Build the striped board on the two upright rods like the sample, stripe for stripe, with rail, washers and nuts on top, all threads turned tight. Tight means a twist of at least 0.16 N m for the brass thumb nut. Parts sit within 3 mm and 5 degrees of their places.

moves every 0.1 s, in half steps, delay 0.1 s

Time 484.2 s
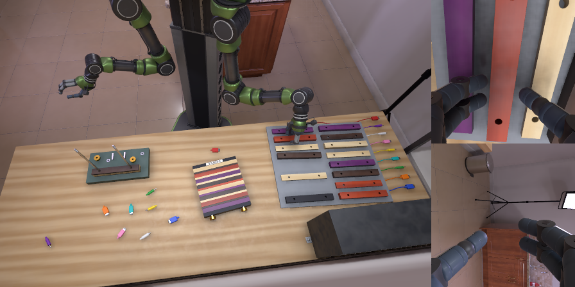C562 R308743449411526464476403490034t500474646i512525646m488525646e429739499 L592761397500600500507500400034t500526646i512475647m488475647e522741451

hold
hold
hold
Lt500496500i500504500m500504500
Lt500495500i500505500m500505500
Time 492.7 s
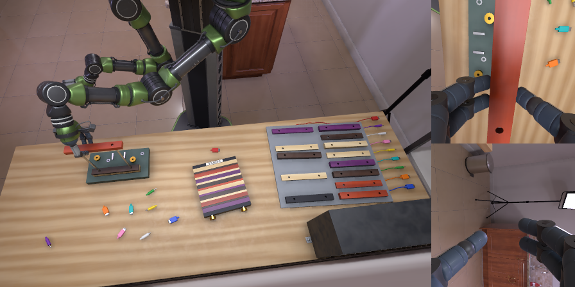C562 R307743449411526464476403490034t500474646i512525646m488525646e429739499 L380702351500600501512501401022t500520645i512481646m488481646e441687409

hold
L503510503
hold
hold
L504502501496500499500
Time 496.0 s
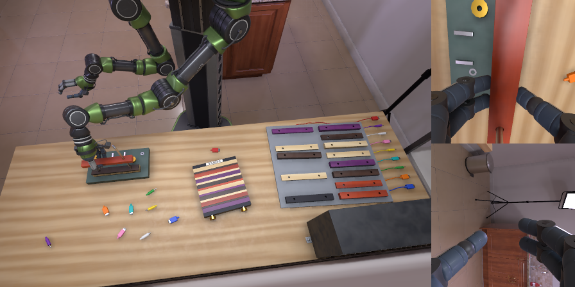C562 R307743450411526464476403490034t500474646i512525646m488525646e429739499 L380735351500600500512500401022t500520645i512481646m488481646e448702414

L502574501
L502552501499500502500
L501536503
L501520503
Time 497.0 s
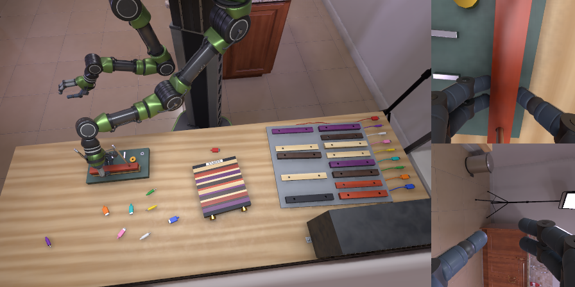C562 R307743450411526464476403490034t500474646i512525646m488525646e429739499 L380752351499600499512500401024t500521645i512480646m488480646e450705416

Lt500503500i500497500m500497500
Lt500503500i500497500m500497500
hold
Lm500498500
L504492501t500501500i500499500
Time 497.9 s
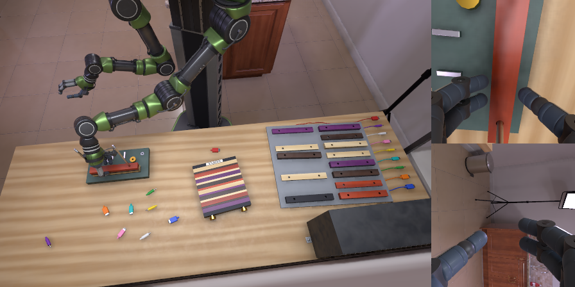C562 R307743449411526464476403490034t500474646i512525646m488525646e429739499 L380748351499600499512500401033t500526646i512476646m488476646e450705415

L504336501
L504326501
L506324502
L510334495495500496500
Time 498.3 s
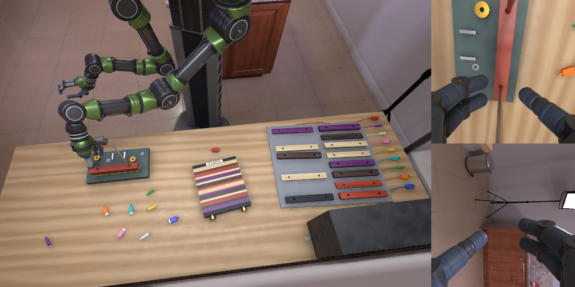C562 R307743450411526464476403490034t500474646i512525646m488525646e429739499 L380722351499600499512499401034t500526646i512476646m488476646e446698413

L537382458472500490500
L567440415446500486500
L595484386430498483500
L610500374424498481500
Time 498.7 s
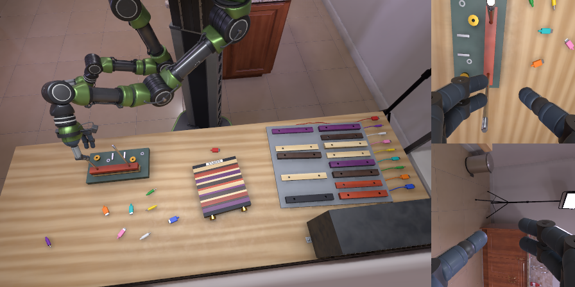C562 R307743450411526464476403490034t500474646i512525646m488525646e429739499 L385700344503599486512485402034t500526646i512476646m488476646e443691411

L618502375425496483500
L621496378427498484500
L626490382429500487500
L629484387432504490500
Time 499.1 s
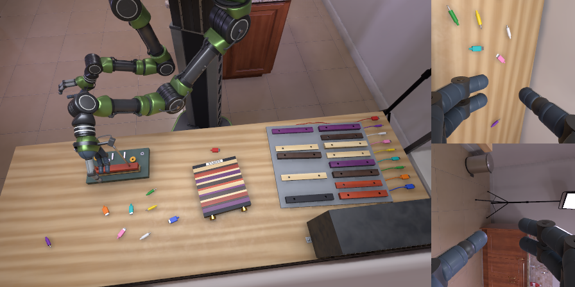C562 R307743449411526464476403490034t500474646i512525646m488525646e429739499 L406699319514580442509440420034t500526646i512476646m488475646e458710412

L634482391435508493500
L637482394437512494500
L642486398442518497500
L647490402447526501500
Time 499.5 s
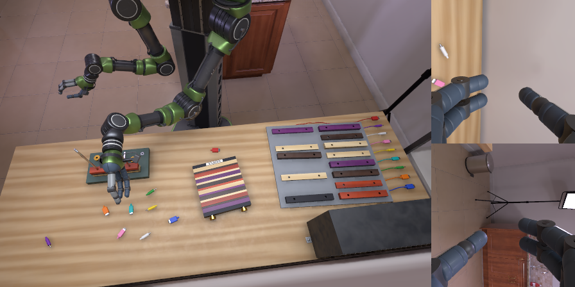C562 R307743450411526464476403490034t500474646i512525646m488525646e429739499 L426695302514555418504417445034t500526646i512476646m488475646e471719412

L654498410456534506500
L659508421463540511500
L667520436476546515500
L668526453485550518500
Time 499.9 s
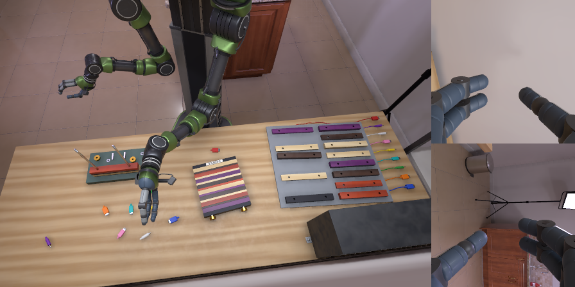C562 R308743449411526463476403490034t500474646i512525646m488525646e429739499 L455694283494528404499404472034t500526646i512476646m488475646e495730414

L649526476494544517500
L626522496499536515500
L604520505505530510500
L608522513511530510500
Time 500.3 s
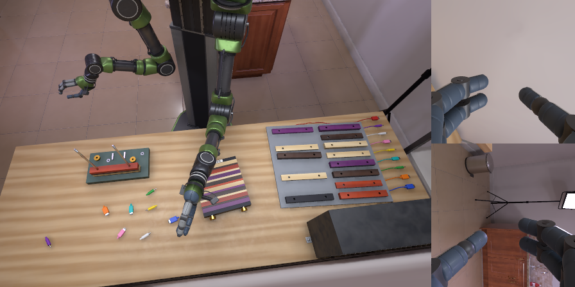C562 R308743449411526464476403490034t500474646i512525646m488525646e429739499 L477699278470523407502403476034t500526646i512476646m488475646e506732415

L628532522517532512500
L650540536523532512500
L659546549528530510500
L657552559534524505500
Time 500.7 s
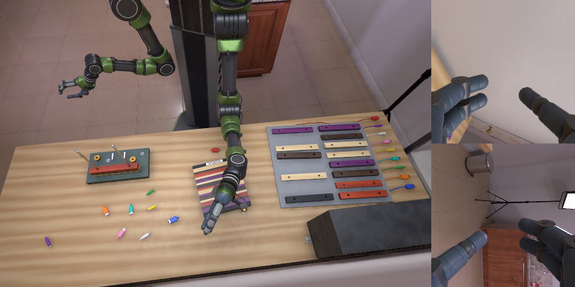C562 R308743449411526464476403490034t500474646i512525646m488525646e429739499 L498704282452528417503406467034t500526646i512476646m488475646e517732416

L651556565539518498500
L645560570542512495500
L640562574545506492500
L637564577548502489500
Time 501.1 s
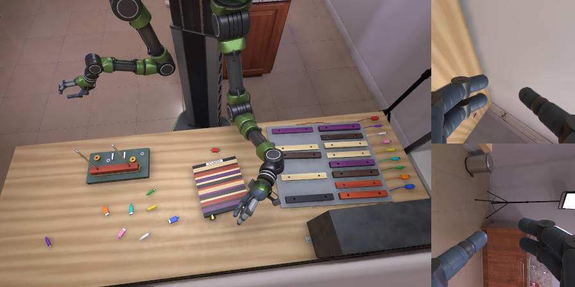C562 R308743449411526464476403490034t500474646i512525646m488525646e429739499 L524714292442543431499415448034t500526646i512476646m488475646e528732417

L635566581550496483500
L633568582551492479500
L630568586550486477500
L626568589551484473500
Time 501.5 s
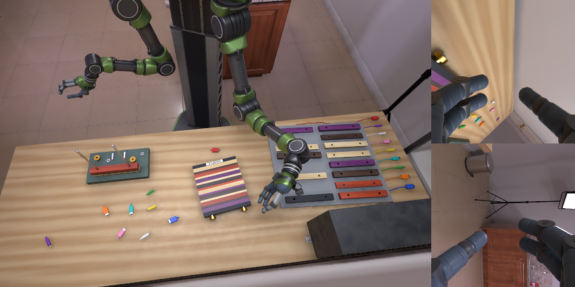C562 R308743449411526464476403490034t500474646i512525646m488525646e429739499 L551728308449569448493437423034t500526646i512476646m488475646e537730419

L623566592552480471500
L621562598553478467500
L620558601552476465500
L615554604551474460500
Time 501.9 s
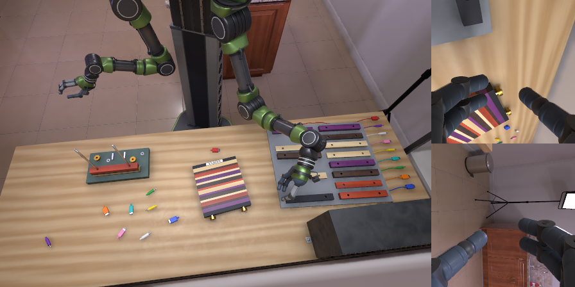C562 R308743449411526464476403490034t500474646i512525646m488525646e429739499 L573741325467589468495464407034t500526646i512476646m488475646e542730421

L609550604550474458500
L592548596545478460500
L569544576536484468500
L542536550524492479500
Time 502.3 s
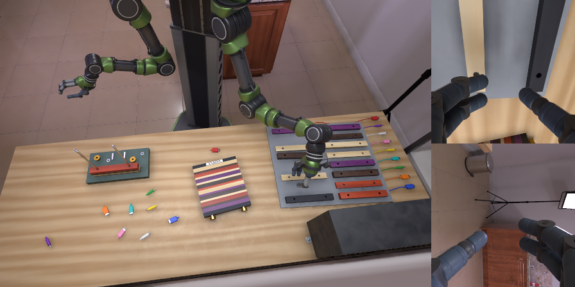C562 R308743449411526464476403490034t500474646i512525646m488525646e429739499 L590749341489599489503490401034t500526646i512476646m488475646e543730423

L519522525513496487500
hold
hold
L499498502
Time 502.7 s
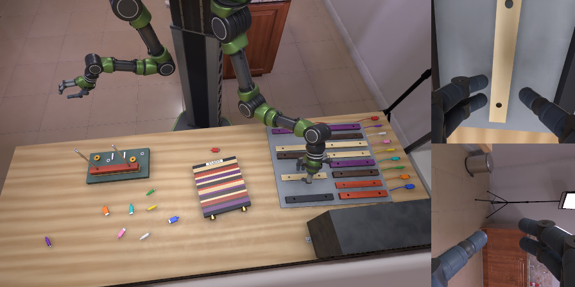C562 R308743449411526464476403490034t500474646i512525646m488525646e429739499 L596754347499600500507500400034t500526646i512476646m488475646e542731424

hold
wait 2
L497498501
L495496503
hold
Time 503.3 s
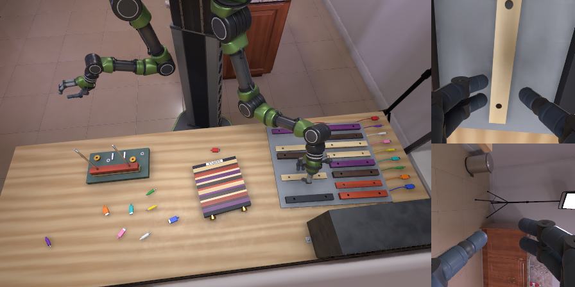C562 R308743449411526464476403490034t500474646i512525646m488525646e429739499 L596754347499600500507500400034t500526646i512476646m488475646e542731424

hold
hold
L499512502
L499526502
L499534504
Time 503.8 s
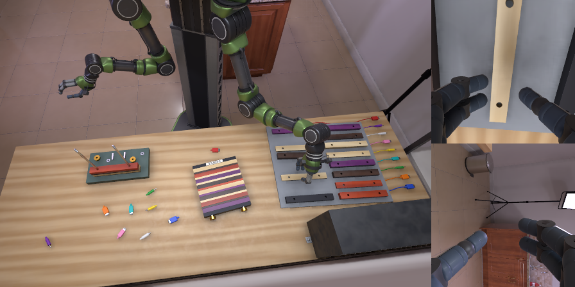C562 R308743449411526464476403490034t500474646i512525646m488525646e429739499 L595755347499600500507500400034t500526646i512476646m488475646e541732425

L499532504501502498500
L499528504
L499524502
L499522502
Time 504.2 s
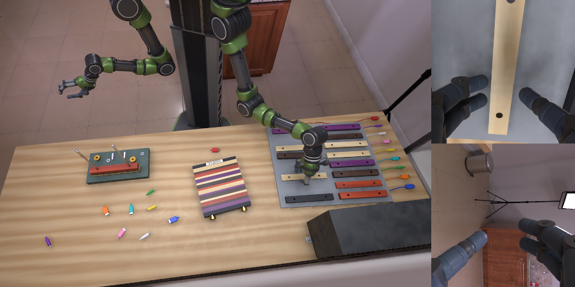C562 R308743449411526464476403490034t500474646i512525646m488525646e429739499 L595760347500600500506500400034t500526646i512476646m488475646e540732426

L499520502
L499514502
hold
hold
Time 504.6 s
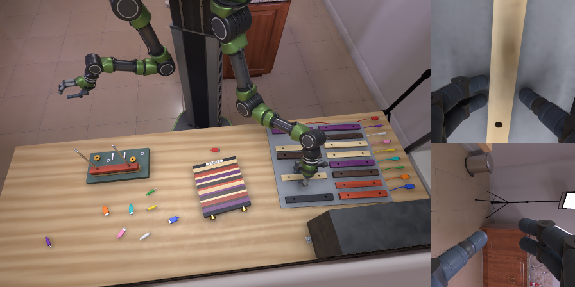C562 R308743449411526464476403490034t500474646i512525646m488525646e429739499 L595764347500600500506500400033t500526645i512476646m488475646e539733426

hold
Lt500496500i500503500m500503500
Li500504500m500504500
Lt500495500
Lt500495500i500504500m500504500
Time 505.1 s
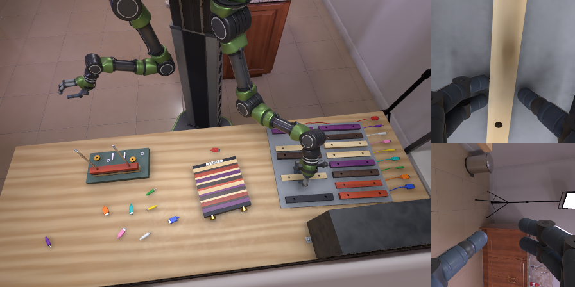C562 R308743449411526464476403490034t500474646i512525646m488525646e429739499 L595764347500600500506500400029t500524645i512478646m488478646e539733426

Li500504500m500504500
Lt500501500i500499500m500504500
Lt500494498i500504499m500504499
Lt500481492i500513495m500513495
Lt500470485i500522491m500521491
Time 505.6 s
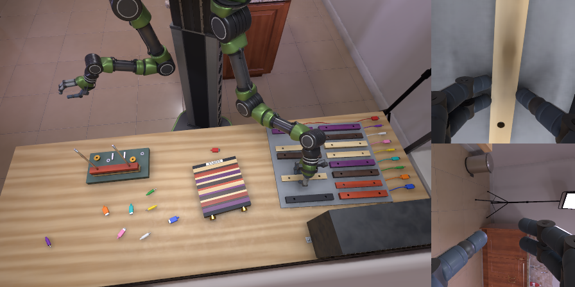C562 R308743449411526464476403490034t500474646i512525646m488525646e429739499 L595764347500600500506500400025t500522645i512480646m488481646e539733426

Lt500470484i500524490m500523490
L499498502t500471485
L499478504t500475488
L496454499499500502500
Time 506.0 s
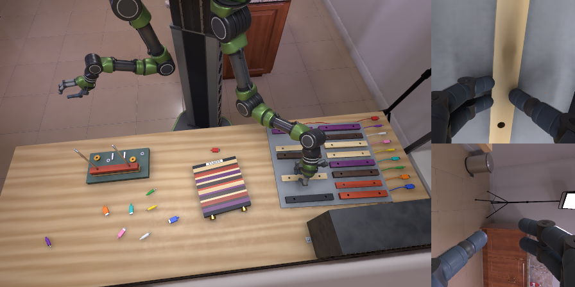C562 R308743450411526464476403490034t500474646i512525646m488525646e429739499 L595763347500600500506500400015t500515642i512483645m488483645e539733426

L477426475487508508500t500475487i500519492m500519492
L451416452475516517500t500473486i500517494m500517494
L424418430463524523500
L408424416458530526500
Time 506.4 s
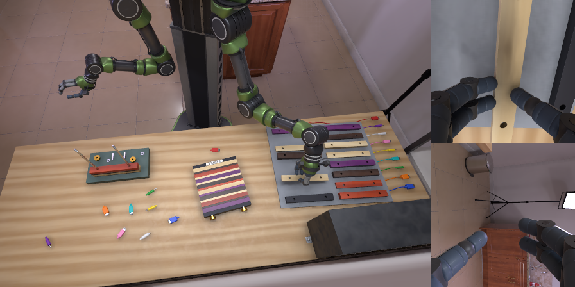C562 R308743449411526464476403490034t500474646i512525646m488525646e429739499 L592754343496600494502494400014t500517643i512485644m488486644e541732424

L396432413455532527500
L389436414456532525500
L386438420456532525500
L382438425454530523500
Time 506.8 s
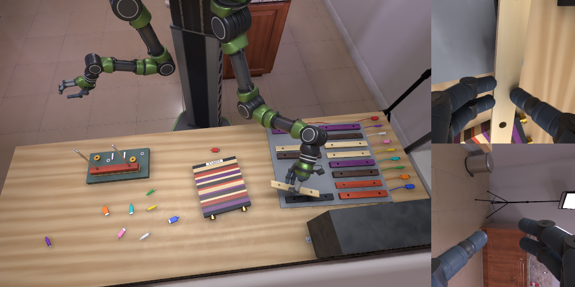C562 R308743449411526464476403490034t500474646i512525646m488525646e429739499 L575742327478593472487469406014t500516643i512484645m488485645e540731422

L379438428455528521500
L375438431457526521500
L372440434458522520500
L371442438459520520500t500473485
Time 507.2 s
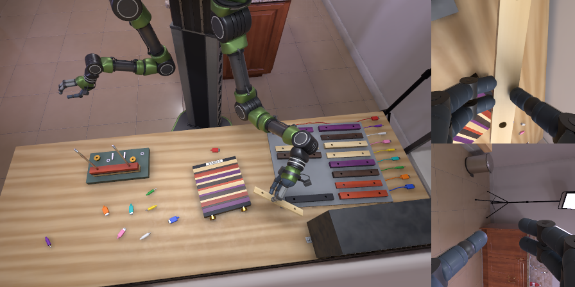C562 R308743449411526464476403490034t500474646i512525646m488525646e429739499 L554731314461580454478444421014t500516643i512484645m488485645e537731420

L368442441460516518500
L367442443460514518500
L364446446463510517500
L363448448463506515500
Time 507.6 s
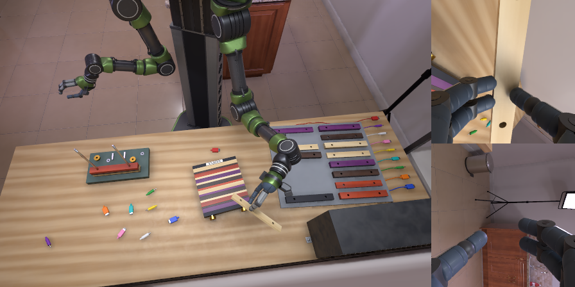C562 R308743449411526464476403490034t500474646i512525646m488525646e429739499 L531721302448563442477424439014t500516643i512484645m488484645e531732418

L361450449466502514500
L358454452466498512500
L355456456468494513500
L353458459471488511500
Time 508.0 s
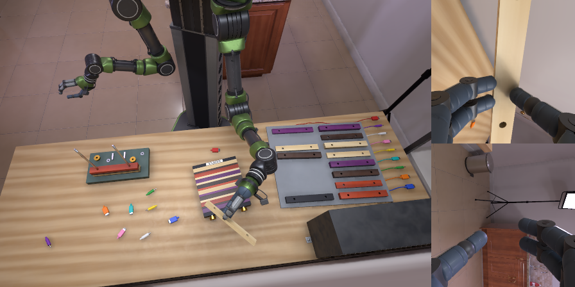C562 R308743449411526464476403490034t500474646i512525646m488525646e429739499 L507712292442545432482412456014t500516643i512484645m488484645e523732416

L352460463474482508500
L348462468477478505500
L346462476480472504500t500473484i500517493m500517494
L345462484482464503500
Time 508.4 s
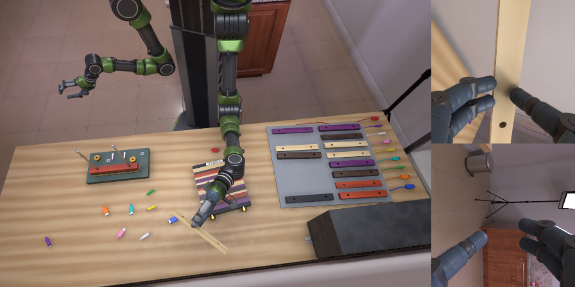C562 R308743449411526464476403490034t500474646i512525646m488525646e429739499 L481705284446530421490405470014t500516643i512484645m488484645e513732415

L346466499490458499500
L353470512499454497500
L368470530506452496500
L385476542514454496500
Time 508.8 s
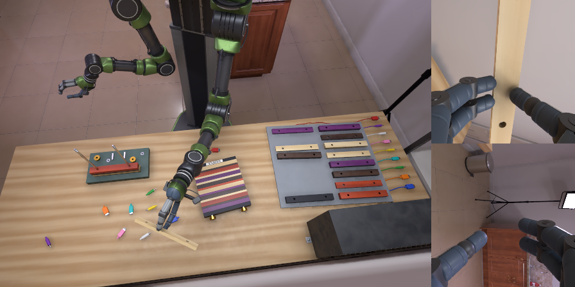C562 R308743449411526464476403490034t500474646i512525646m488525646e429739499 L455699282466525409496403475014t500516643i512484645m488484645e500731415

L396484554522454497500
L398490571535454497500
L397494594547456499500
L397498613558462498500
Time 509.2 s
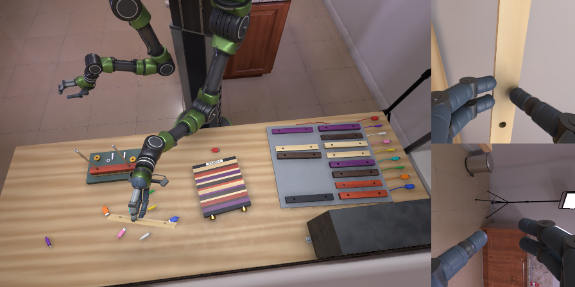C562 R308743449411526464476403490034t500474646i512525646m488525646e429739499 L436696290492535407503407464015t500516643i512484645m488484645e484727414

L401500625563470500500
L408498630567480501500
L416496632568488504500
L420488631566496503500t500472483
